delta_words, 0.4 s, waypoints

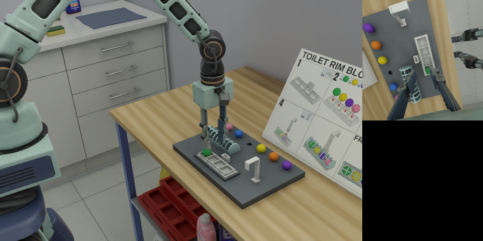R 55 612 951, 0 100 0, -85 0 -53, 40. Base. Camera 693, -3 50 87, 100 7 0

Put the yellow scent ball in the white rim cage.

R right 135 down 3 away 12 tipaway 0 B500500500
